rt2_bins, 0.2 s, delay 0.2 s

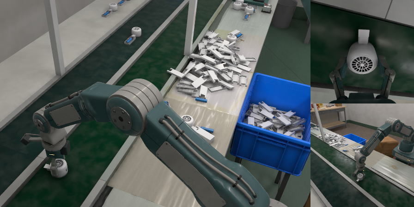R 637 -143 28, 1 -1 -100, 27 -96 1, 51. Base. Camera 102 444 868, 28 -74 -61, -93 -38 4

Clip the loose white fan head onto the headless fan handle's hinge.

0 128 128 128 128 128 128 19 128 128 128
